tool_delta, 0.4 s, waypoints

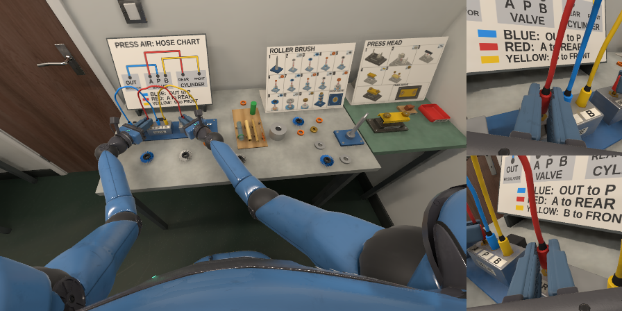R -228 617 616, -69 16 71, 72 0 69, 13. L -385 616 600, 40 16 90, 91 0 -41, 13. Base. Camera 696, 0 83 56, 100 0 0

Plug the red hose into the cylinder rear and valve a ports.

R493500501500500500487 L493500501500498500487 B500500500
